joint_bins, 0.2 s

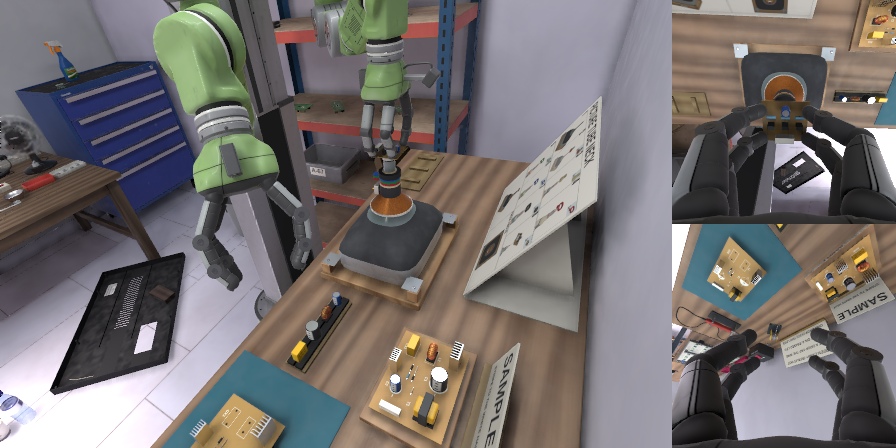R joints 36 -6 45 94 44 -125 -46, 484 -492 289, 43 -31 -85, 59 81 0, 60, tips 18 -38 147, 18 38 147, -18 38 147, -18 -38 147. L joints -42 5 73 37 64 -152 -158, 437 -125 273, 0 -1 -100, 11 -99 1, 38, tips 18 27 146, 18 -27 146, -18 -27 146, -18 29 146. Torso joints 773. Base. Camera 759 -659 557, -55 59 -59, 79 60 -13

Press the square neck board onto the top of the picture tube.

128 129 128 127 128 128 128 120 128 128 128 128 128 128 128 128 128 128 128 128 128 128 121 133 124 133 124 47 128 128 128 128 129 128 128 128 128 128 128 128 128 128 128 128
